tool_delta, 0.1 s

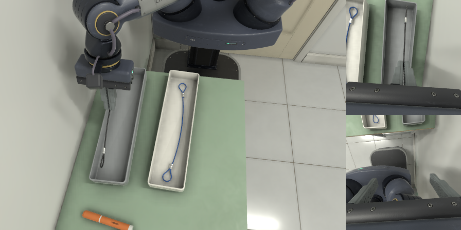R -48 360 575, 0 100 0, -99 0 11, 110. L -145 507 275, -10 96 -27, -99 -7 10, 2. Camera 624, 1 90 44, 100 -1 0

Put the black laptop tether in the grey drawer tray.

R500500500500500500500 L495499516500500500501
